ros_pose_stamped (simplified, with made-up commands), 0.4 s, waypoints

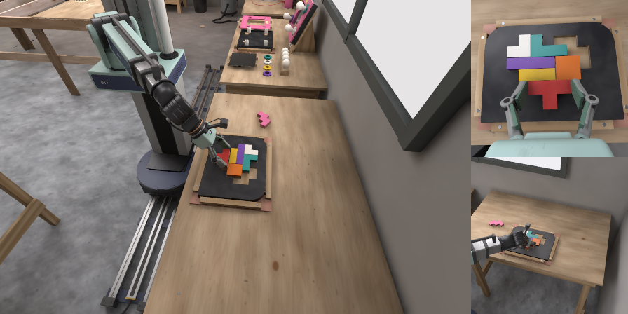R 447 506 59, 0 59 -81, 100 0 0, 76. Camera 977 604 642, -67 -8 -74, -11 99 0
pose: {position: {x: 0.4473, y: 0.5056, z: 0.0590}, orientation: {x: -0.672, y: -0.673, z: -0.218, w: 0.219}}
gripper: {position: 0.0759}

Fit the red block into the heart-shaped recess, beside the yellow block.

pose: {position: {x: 0.4473, y: 0.5056, z: 0.0471}, orientation: {x: -0.672, y: -0.674, z: -0.218, w: 0.218}}
gripper: {position: 0.0653}
